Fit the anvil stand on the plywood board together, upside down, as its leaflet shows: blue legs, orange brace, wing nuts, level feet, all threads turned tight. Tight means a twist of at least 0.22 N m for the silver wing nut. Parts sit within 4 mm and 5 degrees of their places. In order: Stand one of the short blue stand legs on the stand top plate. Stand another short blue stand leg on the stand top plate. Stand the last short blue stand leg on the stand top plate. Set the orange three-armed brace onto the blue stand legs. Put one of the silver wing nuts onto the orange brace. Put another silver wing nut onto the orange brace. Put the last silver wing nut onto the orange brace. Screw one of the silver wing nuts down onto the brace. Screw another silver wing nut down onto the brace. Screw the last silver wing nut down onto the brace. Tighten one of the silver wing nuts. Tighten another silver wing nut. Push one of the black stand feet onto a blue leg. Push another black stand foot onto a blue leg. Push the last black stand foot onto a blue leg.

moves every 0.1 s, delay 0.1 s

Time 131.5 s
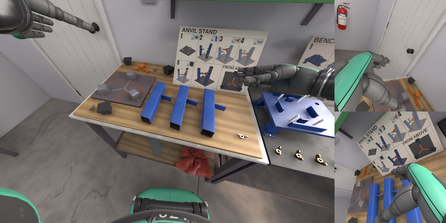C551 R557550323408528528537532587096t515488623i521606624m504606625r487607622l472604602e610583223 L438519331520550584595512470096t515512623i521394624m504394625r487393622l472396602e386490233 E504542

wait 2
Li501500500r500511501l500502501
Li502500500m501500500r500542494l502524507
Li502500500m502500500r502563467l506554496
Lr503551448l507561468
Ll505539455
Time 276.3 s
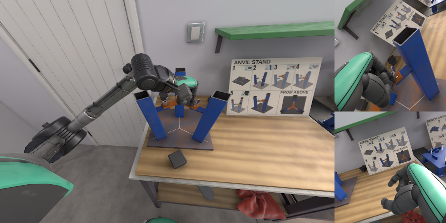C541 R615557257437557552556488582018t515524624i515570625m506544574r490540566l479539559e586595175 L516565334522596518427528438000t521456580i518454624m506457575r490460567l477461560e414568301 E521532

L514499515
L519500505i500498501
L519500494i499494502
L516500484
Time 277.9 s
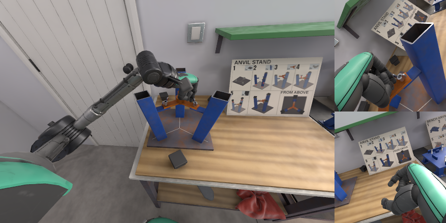C541 R615557257437557552556488582018t515524624i515570625m506544574r490540566l479539559e587595175 L519565340521596518426527438000t521456580i518455623m506457575r490460567l477461560e419568303 E521532

L512500482i499495502e507500502
L506500477i499498501
L495500478i500503499
L487501482
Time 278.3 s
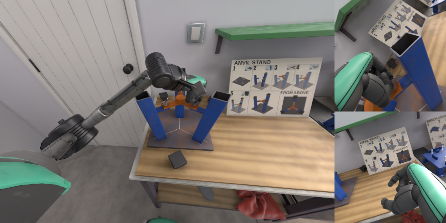C541 R615558257437557552556488582018t515524624i515570625m506544574r490540566l479539559e586595175 L524566333521596518426528438000t521456580i517449625m506457575r490460567l477461560e421569303 E521532

L482500493
L481499505i501505498
L484500515i501505498
L490500521
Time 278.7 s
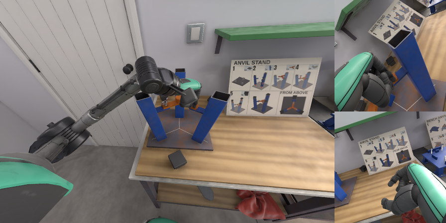C541 R615558257437557552556488582018t515524624i515570625m506544574r490540566l479539559e586595176 L518566331521596518426528438000t521456580i517451625m506457575r490460567l477461560e416568301 E521532

L501500522
L510500520
L517500510
L519500499i499496502
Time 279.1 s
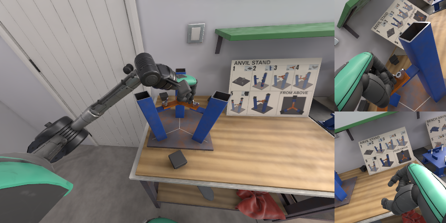C541 R615558257437557552556488582018t515524624i515570625m506544574r490540566l479539559e586595176 L518566340521596518426527438000t521456580i518458622m506457575r490460567l477461560e417568302 E521532

L517500488i499495502
L513500480
L504500476i500498500
L494500477i499498500
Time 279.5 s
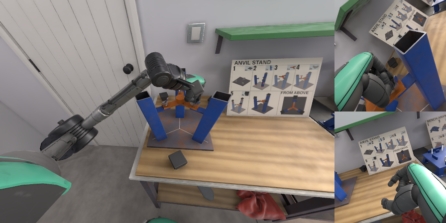C541 R615558257437557552556488582018t515524624i515570625m506544574r490540566l479539559e586595175 L524566335521596518426528438000t521456580i517453624m506457575r490460567l477461560e423569304 E521532

L485500485i500499500
L481500496
L481500508
L485500517
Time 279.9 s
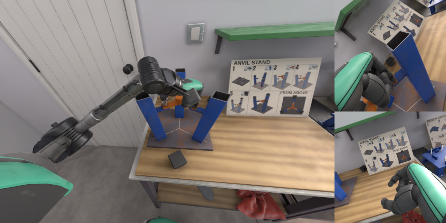C541 R615558257437557552556488582018t515524624i515570625m506544574r490540566l479539559e586595176 L518567331521596518426528438000t521456580i518454624m506457575r490460567l477461560e416569301 E521532

L494500521i499498501
L503500522i499498501
L513500516
L518500508i499495502
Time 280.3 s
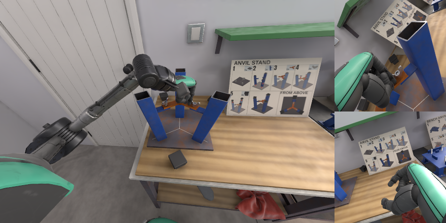C541 R615558257437557552556488582018t515524624i515570625m506544574r490540566l479539559e586595176 L517567338521596518426527438000t521456580i518455623m506457575r490460567l477461560e416568301 E521532

L519500496
L516500486i499494502
L509500481
L503499481i499497501
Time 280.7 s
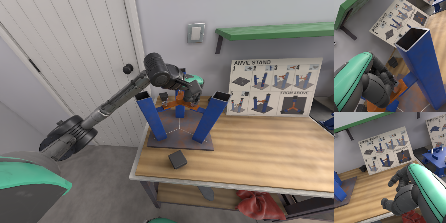C541 R615558257437557552556488582018t515524624i515570625m506544574r490540566l479539559e586595175 L524567337521596518426527438000t521456580i517449625m506457575r490460567l477461560e423569304 E521532

L497500484
L494500488i500501500e491498498
L495500491
Li501506498
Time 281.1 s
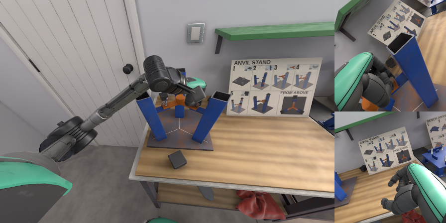C541 R615558257437557552556488582018t515524624i515570625m506544574r490540566l479539559e586595175 L523566332521596518427528438000t521456580i515441627m506457575r490460567l477461560e421569303 E521532

Li501509498
Li501511497
L498500496i502512497
L494500493i502513496
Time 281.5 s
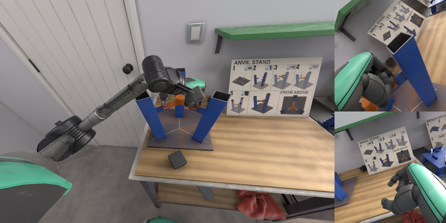C541 R615558257437557552556488582018t515524624i515570625m506544574r490540566l479539559e586595175 L523567332521596518427528438000t521456580i515441627m506457575r490460567l477461560e420569303 E521532

L491499490i502515496
L488499490i503517495
L488499491i503521494
L489500492i504525493
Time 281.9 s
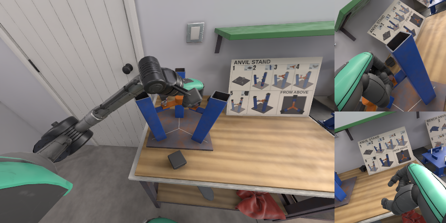C541 R615558257436557552556488582018t515524624i515570625m506544574r490540566l479539559e585595175 L520566330521596518427528438000t521456580i515434628m506457575r490460567l477461560e417569301 E521532

Li504529492
Li505533491
Li506535490
Li506537489
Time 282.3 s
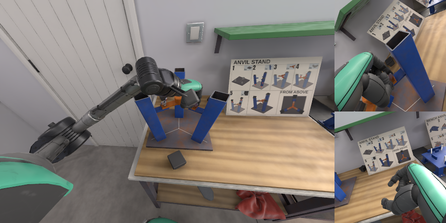C541 R615558257436557552556489582018t515524624i515570625m506544574r490540566l479539559e585595175 L519566329521596518426528438000t521456580i514432629m506457575r490460567l477461560e416569301 E521532

L494500496
L496500497
L499499498
L502496500
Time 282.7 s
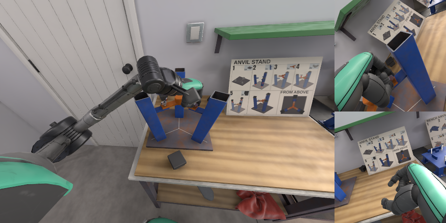C541 R615558257436557552556489582018t515524624i515570625m506544574r490540566l479539559e585595175 L521566331521596518427528438000t521456580i517439628m506457575r490460567l477461560e418569302 E521532

L503489502501500499500
L502480503504500497500i504525490
L501472506509499494500i504523489
L500470510513498491500i504519491
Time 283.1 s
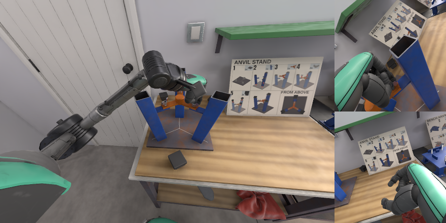C541 R615558257436557552556488582018t515524624i515570625m506544574r490540566l479539559e586595175 L524561334523595521427531439000t521457580i518459622m506457575r490460567l477461560e422567304 E521532

L502471517518497487500i500501500
L504472521521498485500i499495503
L505471519522501484500i499494502
L504469515523504485500
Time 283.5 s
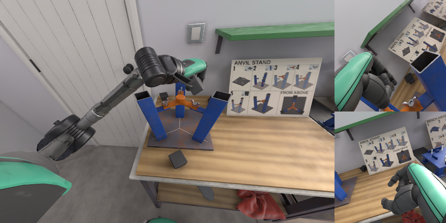C541 R615558257437557552556488582018t515524624i515570625m506544574r490540566l479539559e586595175 L525550341536583543436556447000t521458581i518459622m506457575r490460567l477461560e420569303 E521532

L504468510523507485500i499494502
L504471507521510486500i499495502e488504492
L505476505519514489500
L505480503517518491500
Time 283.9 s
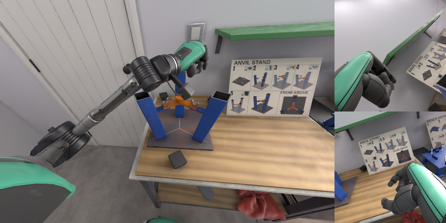C541 R615558257437557552556488582018t515524624i515570625m506544574r490540566l479539559e586595175 L528535347556556561446581475000t521456580i517453624m506457575r490460567l477461560e416571300 E521532

L504486501514519494500i500501500
L503491499511519497500i500501500
L501496499507516499500i500501500
L499499501503513501500i500499500
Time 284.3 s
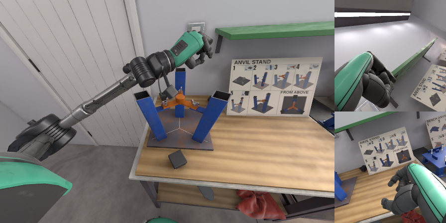C541 R615557257437557552556488582018t515524624i515570625m506544574r490540566l479539559e586595175 L531528346577538551451587510000t521456580i517453624m506457575r490460567l477461560e406555300 E521532

L498502502502512502500i500499500e489443502
L496503502501511503500
L495507500500512505500i500498501
L493510500500515508500i500498501
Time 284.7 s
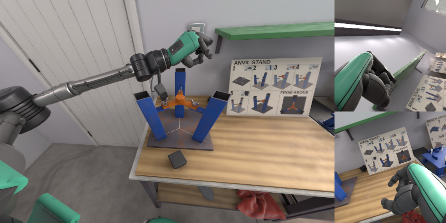C541 R615558257437557552556488582018t515524624i515570625m506544574r490540566l479539559e586595175 L531529346583538540451585520000t521456580i518454624m506457575r490460567l477461560e403539301 E521532

L491514499500519512500
L488517498500521516500
L485520497499521518500e514472503
L482521495499520519500e515475503
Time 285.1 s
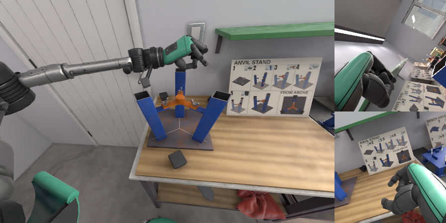C541 R615558257437557552556488582018t515524624i515570625m506544574r490540566l479539559e586595175 L526535345584552518446577533000t521456580i518452624m506457575r490460567l477461560e405525301 E521532

L480520494499520520500
L479519493499519522500
L477518493500518522500
L475516492501518522500e517492506
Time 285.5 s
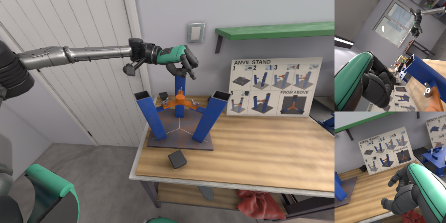C541 R615557257437557552556488582018t515524624i515570625m506544574r490540566l479539559e586595175 L517545342567574494437560549000t521456580i518452625m506457575r490460567l477461560e412516303 E521532

L474515492501517522500
L474515494500516522500
L476513495500515520500e517495505
L482513496501512515500e512502506
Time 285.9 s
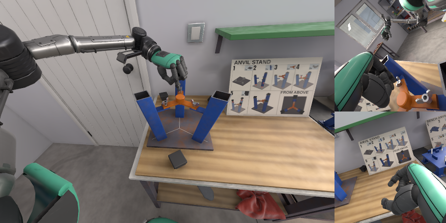C541 R615557257437557552556488582018t515524624i515570625m506544574r490540566l479539559e586595175 L502553338532593481435536567000t521456580i518452625m506457575r490460567l477461560e420512305 E521532

L488513497501508510500e507503504
L494512498500504505500e505502503
L499508498500502502500e502503502
L500504499e500503501
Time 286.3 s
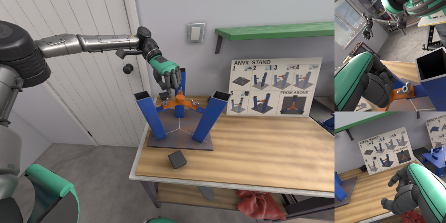C541 R615558257437557552556488582018t515524624i515570625m506544574r490540566l479539559e586595175 L496559337518596479438528573000t521456580i518452625m506457575r490460567l477461560e422513306 E521532

hold
hold
L501499499
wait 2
L501500499
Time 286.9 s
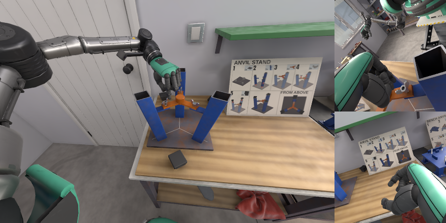C541 R615558257437557552556488582018t515524624i515570625m506544574r490540566l479539559e586595175 L497559337518596479438527574000t521456580i518452625m506457575r490460567l477461560e422513307 E521532

hold
hold
L500501500
L498507499
L497514499
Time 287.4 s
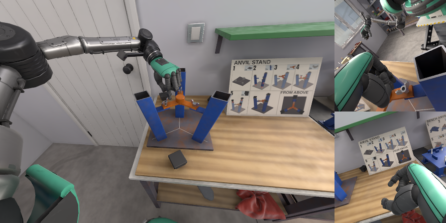C541 R615558257437557552556488582018t515524624i515570625m506544574r490540566l479539559e586595175 L497559337518596479438527574000t521456580i518452625m506457575r490460567l477461560e422513307 E521532

L498514500
L498511499
L494506497
L488502495
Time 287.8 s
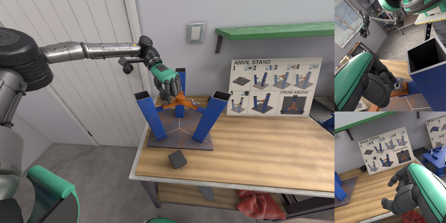C541 R615558257437557552556488582018t515524624i515570625m506544574r490540566l479539559e586595175 L496565336518596479438528574000t521456580i518452625m506457575r490460567l477461560e420515306 E521532

L483499497
L480499501e486507496
L483500510e494509500
L490500517i500503499e506504504
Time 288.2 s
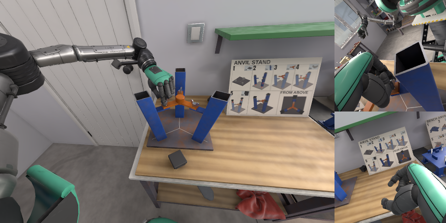C541 R615558257437557552556488582018t515524624i515570625m506544574r490540566l479539559e586595176 L489566336518596479438527574000t521456580i517450625m506457575r490460567l477461560e415518305 E521532

L502501519
L513500517i500504499
L520500510
L523500501i500502499
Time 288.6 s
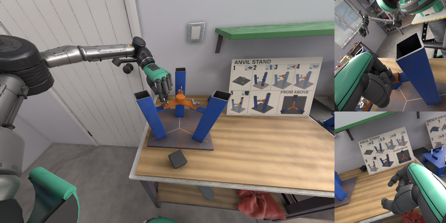C541 R615557257437557552556488582018t515524624i515570625m506544574r490540566l479539559e587595175 L489565342518596479438528574000t521456580i517452625m506457575r490460567l477461560e420518308 E521532

L520500491
L513500484i499500500
L502499481i499495502
L491499481
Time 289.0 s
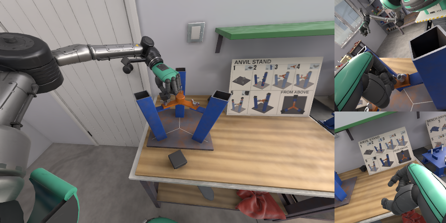C541 R615557256437557552556488582018t515524624i515570625m506544574r490540566l479539559e586595175 L497566339518596479438527574000t521457581i518457623m506457575r490460567l477461560e422517308 E521532

L482500487i499497501
L477500494i499497501
L478500505
L483500513
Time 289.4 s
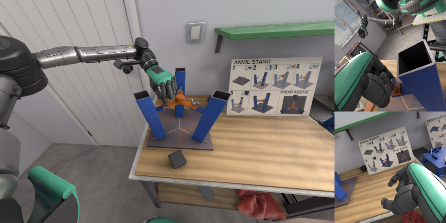C541 R615557257437557552556488582018t515524624i515570625m506544574r490540566l479539559e586595175 L490565335518596479438527574000t521456580i517449625m506457575r490460567l477461560e414518305 E521532

L494500518
L505500519i500504499
L515500515
L521500509i500505498
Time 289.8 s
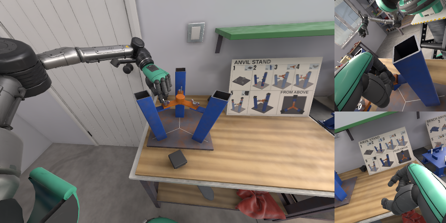C541 R615557257437557552556488582018t515524624i515570625m506544574r490540566l479539559e587595175 L489566342518596479438528574000t521456580i517450625m506457575r490460567l477461560e421519308 E521532

L523500499i500502499e515496504
L520500489
L510500482i499497502
L499500480i499495502
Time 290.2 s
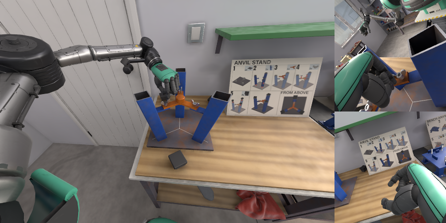C541 R615558257437558552556488582018t515524624i515570625m506544574r490540566l479539559e586595175 L497566342518596479438527574000t521456580i518457622m506457575r490460567l477461560e424518309 E521532

L488500483
L481500488
L477500497
L478500507i499497501
